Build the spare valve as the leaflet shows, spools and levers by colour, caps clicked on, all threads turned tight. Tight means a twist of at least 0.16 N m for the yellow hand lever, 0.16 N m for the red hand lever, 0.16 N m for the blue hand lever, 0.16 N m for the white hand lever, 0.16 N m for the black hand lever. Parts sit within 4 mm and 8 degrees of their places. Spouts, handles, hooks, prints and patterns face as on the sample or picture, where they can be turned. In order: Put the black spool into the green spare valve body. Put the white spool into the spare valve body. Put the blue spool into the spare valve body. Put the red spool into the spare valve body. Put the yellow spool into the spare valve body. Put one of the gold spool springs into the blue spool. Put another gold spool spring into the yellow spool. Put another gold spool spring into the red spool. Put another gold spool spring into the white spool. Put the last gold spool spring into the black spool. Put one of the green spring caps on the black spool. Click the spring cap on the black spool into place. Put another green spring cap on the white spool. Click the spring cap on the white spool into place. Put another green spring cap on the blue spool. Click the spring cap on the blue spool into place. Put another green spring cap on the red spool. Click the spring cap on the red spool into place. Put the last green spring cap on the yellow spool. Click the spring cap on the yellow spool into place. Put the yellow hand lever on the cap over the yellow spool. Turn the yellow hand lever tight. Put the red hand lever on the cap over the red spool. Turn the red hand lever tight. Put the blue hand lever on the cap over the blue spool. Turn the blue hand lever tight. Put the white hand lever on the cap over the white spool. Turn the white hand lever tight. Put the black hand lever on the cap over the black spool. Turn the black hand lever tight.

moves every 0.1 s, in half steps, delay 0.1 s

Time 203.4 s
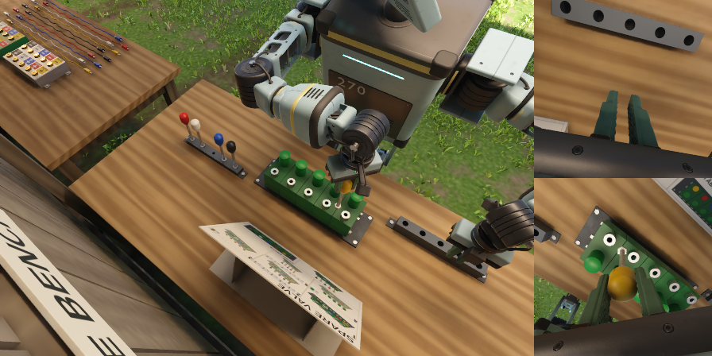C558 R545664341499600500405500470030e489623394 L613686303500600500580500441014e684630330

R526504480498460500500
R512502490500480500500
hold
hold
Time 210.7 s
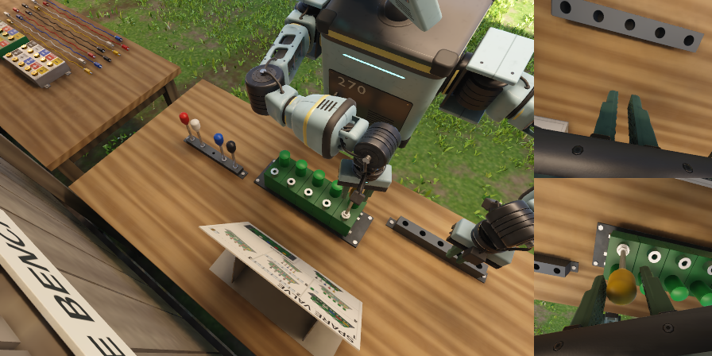C558 R551670339500600500401500512035e495626391 L613686303500600500580500441014e684630330

R496500500502606500500
R496500500502614502500
R496500500502616502500
R496500500504614502500e500496500
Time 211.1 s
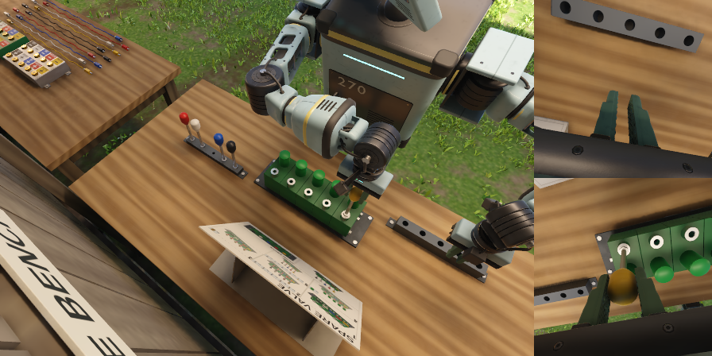C558 R551670339501600499428501569030e495626391 L613686303500600500580500441014e684630330

R496500500504612500500
R496500500504614500500
R496500500504616502500
R496500500504614502500e504494498
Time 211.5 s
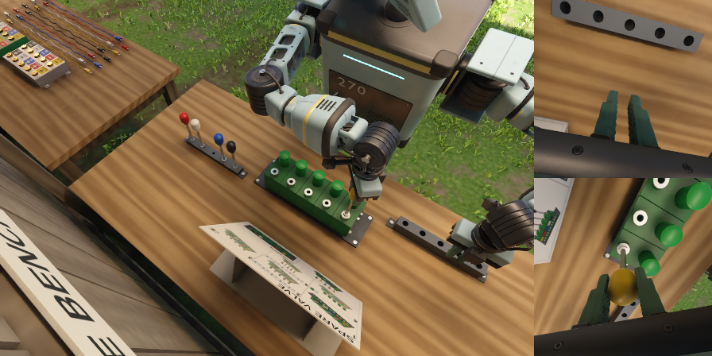C558 R551670339501600498515501599030e495627391 L613686303500600500580500441014e684630330

R496500500504612500500
R496500500504614498500
R496500500504614498500e500498500
R496500500504614498500
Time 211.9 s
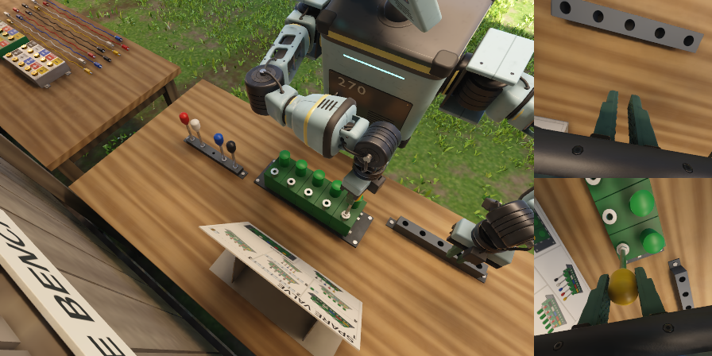C558 R551670339500600498578501563030e495626391 L613686303500600500580500441014e684630330

R496500500504614498500
R496500498504614498500
R496500498504616498500e500498500
R496500498502614498500
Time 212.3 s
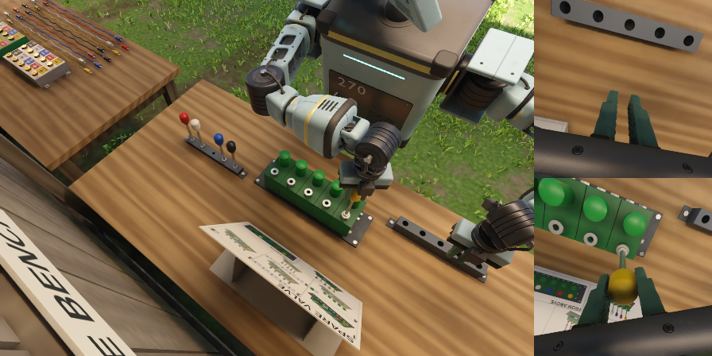C558 R551670339500600500599500483030e495626391 L613686303500600500580500441014e684630330

R496500498500616500500
R496500498502614500500
R496500500502612500500e498498500
R496500500502614502500
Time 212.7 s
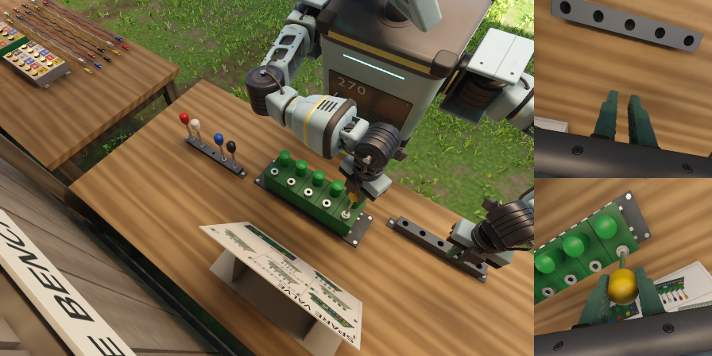C558 R551670339501600500543499410030e495626391 L613686303500600500580500441014e684630330

R496500500504614502500
R496500500504606500500
R496500500504566500500
R496500500502526500500
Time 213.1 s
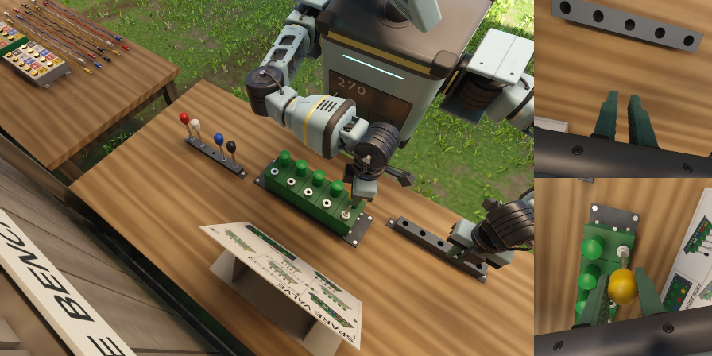C558 R551670339501600499472499404030e495627391 L613686303500600500580500441014e684630330

hold
hold
R496500500502452502512e502492500
R496500500500404502500
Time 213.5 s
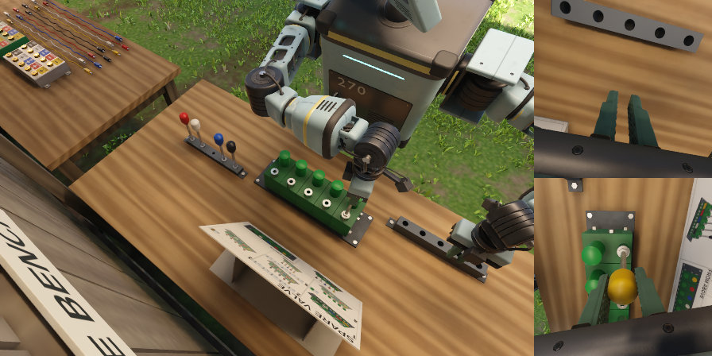C558 R551670339501600499462499408030e495627391 L613686303500600500580500441014e684630330

R498500500500384500500
R500500500500384500500e500498500
R502500500498386500500
R502500500498384500500
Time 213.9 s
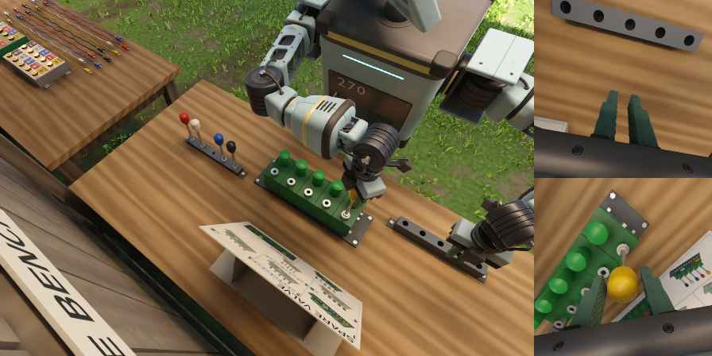C558 R550670339500600500538500408042e495626391 L613686303500600500580500441014e684631330

R500500500500386500500e500498502
R500500500500386500500
R500500500498384500500
R500502500498386498500
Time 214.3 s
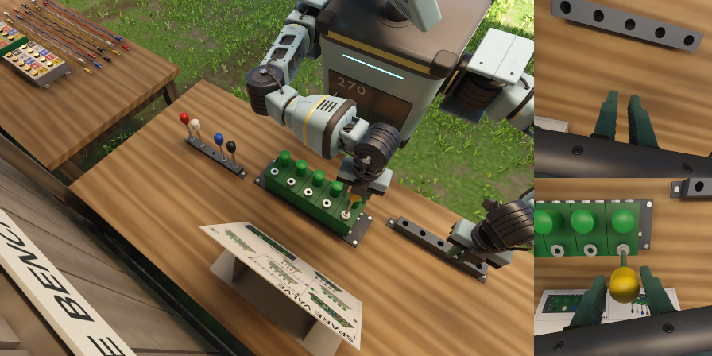C558 R551670339500600500595500469042e495626391 L613686303500600500580500441014e684630330

R500500500498384500500e498496500
R500500500498384500500
R500498500498386500500
R500498500498386500500e500496500
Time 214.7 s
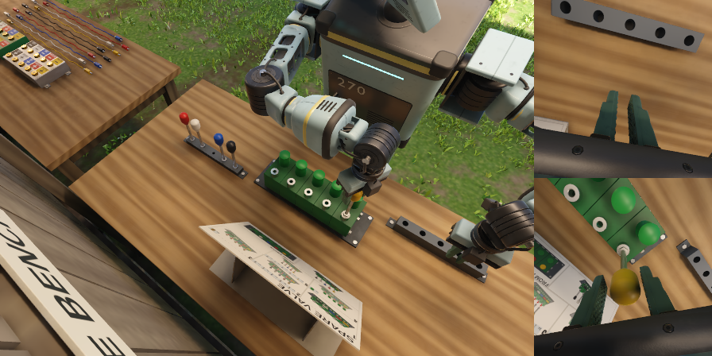C558 R551670339500600500579500561042e495626391 L613686303500600500580500441014e684631330

R500500500498386500500
R500500500498384500500
R500500500498386500500
R500500500498386500500e502496500
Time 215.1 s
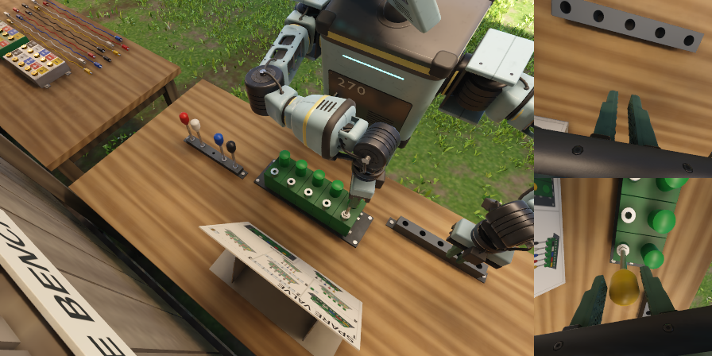C558 R551670339500600500505500600042e495626391 L613686303500600500580500441014e684631330

R500502500498384500500
R500500500498384500500
R500502500498384500500e500498500
R500498500498386500500
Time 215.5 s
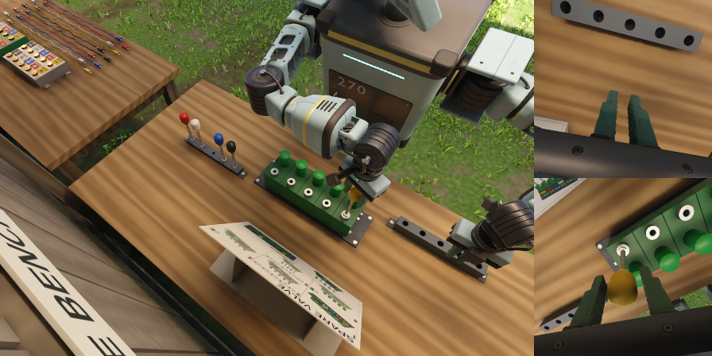C558 R551670339500600500427500568042e495626391 L613686303500600500580500441014e684630330

R500498500498386500500
R500502500498400500460
R500500500500480500460
R500500500502566500467e498494500
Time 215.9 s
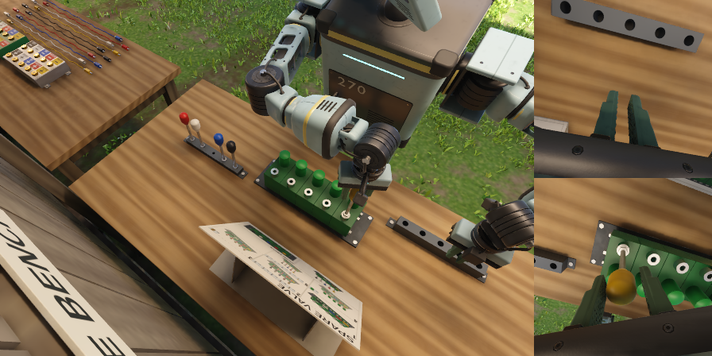C558 R551670339500600500400500504034e495626391 L613686303500600500580500441014e684630330

R496500500502606500500
R496500500502614502500
R496500500502614502500
R496500500502614502500e500496500
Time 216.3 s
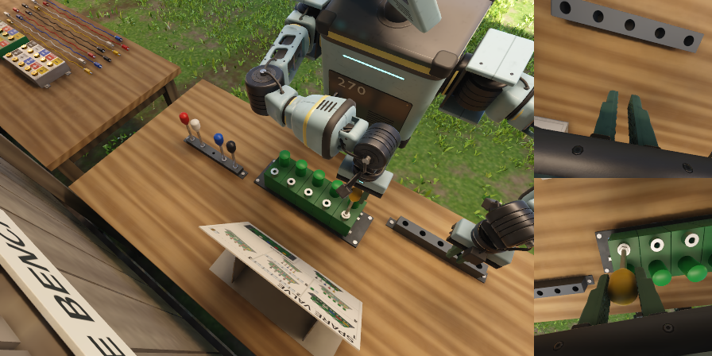C558 R551670339501600499429501570030e495626391 L613686303500600500580500441014e684630330

R496500500504614500500
R496500500504614500500
R496500500504614502500
R496500500504614502500e504494500
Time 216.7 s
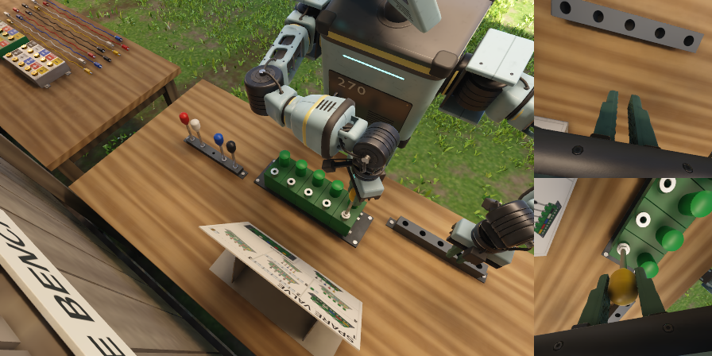C558 R551670339501600498505502600030e495627391 L613686303500600500580500441014e684631330

R496500500506614500500
R496500500506614500500
R496500500504614500500
R496500500504614500500e500498500
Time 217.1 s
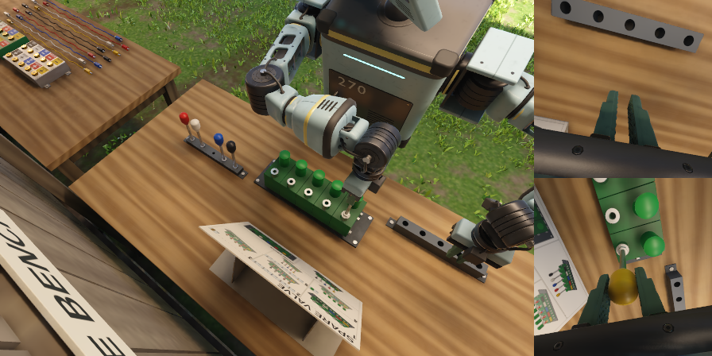C558 R551670339500600499578501563030e495626391 L613686303500600500580500441014e684630330

R496500498502616498500
R496500498502614498500
R496500498502616498500e498500500
R496500498502614498500
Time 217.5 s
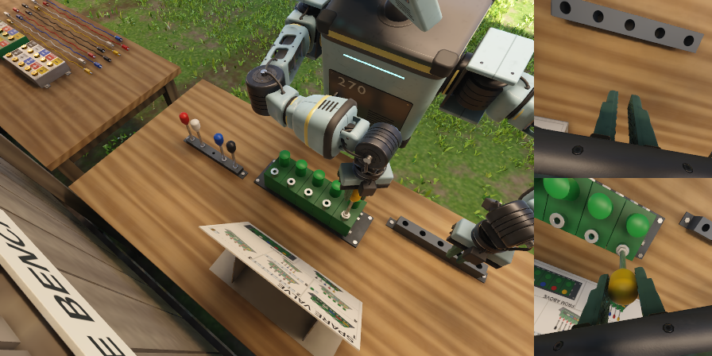C558 R551670339499600499600500493030e495626391 L613686303500600500580500441014e684630330

R496500498502614500500
R496500498502612500500
R496500500502614500500e498496502
R496500500502614500500
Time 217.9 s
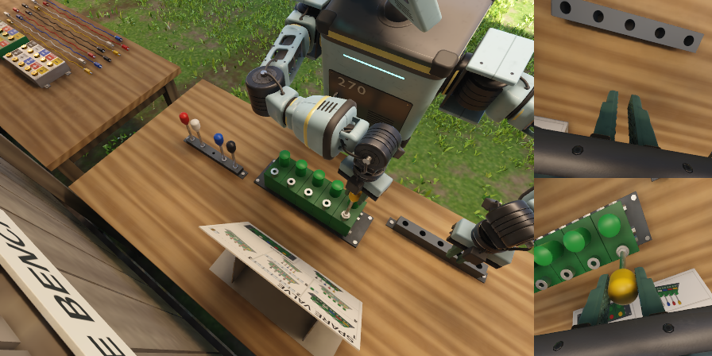C558 R551670339500600500561500421030e495627391 L613686303500600500580500441014e684630330

R496500500502614502500
R496500500504606502500
R496500500504566500500
R496500500502526500500
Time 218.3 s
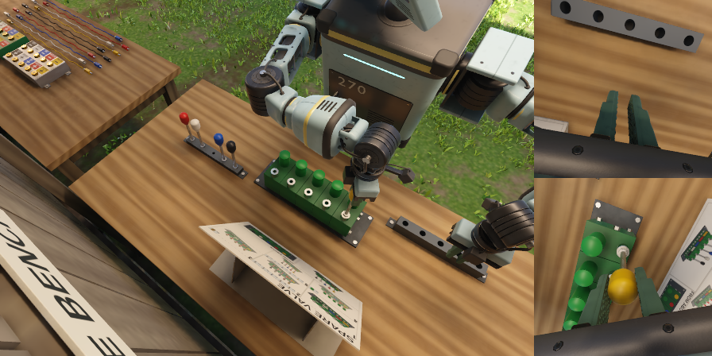C558 R551670339500600499477499403030e495627391 L613686303500600500580500441014e684630330

hold
hold
R496500500502454502512e500492500
R496500500500404502500
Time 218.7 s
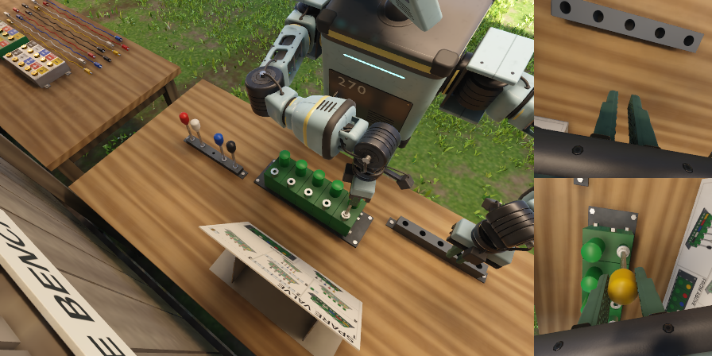C558 R551670339501600499473499404030e495627391 L613686303500600500580500441014e684630330

R498500500500386500500
R500500500500386500500
R502500500498384500500e500496500
R500500500498384500500
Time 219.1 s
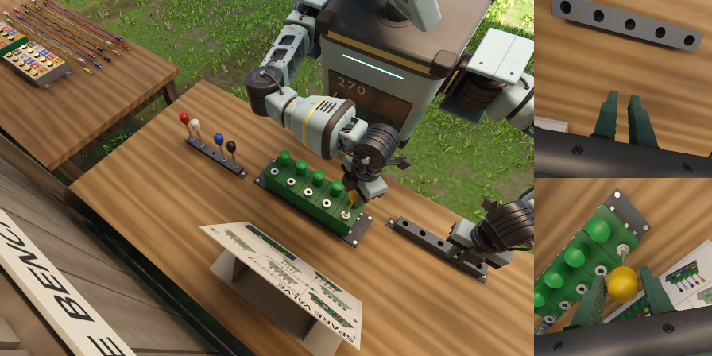C558 R550670339500600500548500412042e495627391 L613686303500600500580500441014e684630330

R498500500498384500500
R500500500500384500500e500498500
R500500500498386500500
R502500500498386500500
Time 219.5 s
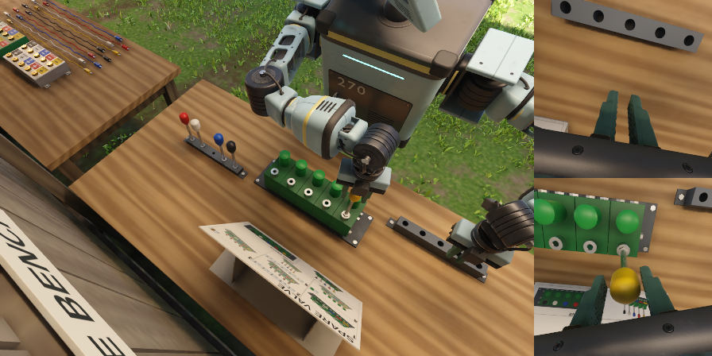C558 R550670339500600500600500491042e495626391 L613686303500600500580500441014e684631330

R500500500498386500500e500498500
R500500500500386500500
R500500500500386500500
R502500500498386500500e500498500
